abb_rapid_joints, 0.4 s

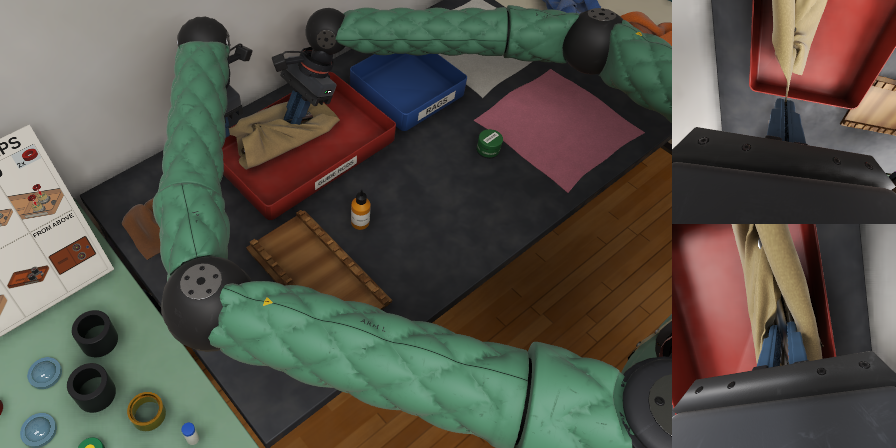R joints 79 14 -84 62 96 -67 -49, 979 106 39, 3 44 -90, 100 4 6, 11. L joints 88 37 -87 72 88 -90 -54, 967 278 126, 0 -1 -100, -100 0 0, 2. Torso joints 669. Base. Camera 106 683 1091, 46 -37 -81, -62 -78 0
T_ROB_R: MoveAbsJ [79.3,13.5,-84.2,61.7,96.0,-67.0,-49.1], vmax, fine, tool0;
T_ROB_R: g_MoveTo 11.5;
T_ROB_L: MoveAbsJ [87.9,36.9,-87.4,72.5,88.0,-90.0,-54.4], vmax, fine, tool0;
T_ROB_L: g_MoveTo 1.8;
Set_torso [668.7];
Set_base [0.0,0.0,0.0];

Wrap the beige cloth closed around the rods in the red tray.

T_ROB_R: MoveAbsJ [79.5,13.6,-84.5,61.6,95.7,-67.3,-49.1], vmax, fine, tool0;
T_ROB_R: g_MoveTo 5.9;
T_ROB_L: MoveAbsJ [88.2,37.2,-87.5,72.5,87.7,-90.4,-54.5], vmax, fine, tool0;
T_ROB_L: g_MoveTo 3.1;
Set_base [0.1,0.0,0.0];
